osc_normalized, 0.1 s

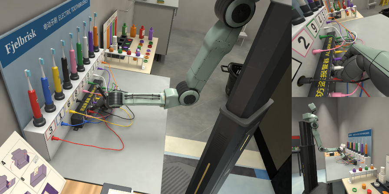R 518 349 33, 54 46 -71, 42 -87 -25, 12, tips 20 34 149, 21 78 150, 8 52 90, -13 48 81. Base. Camera -314 815 844, 55 -58 -60, -66 -75 11

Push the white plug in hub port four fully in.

[-0.003, -0.002, 0.006, 0.000, 0.000, 0.000, 0.80, 0.000, 0.000, 0.000, 0.000, 0.000, 0.000, 0.000, 0.000, 0.000, 0.000, 0.000, 0.000, 0.000, 0.000, 0.000]
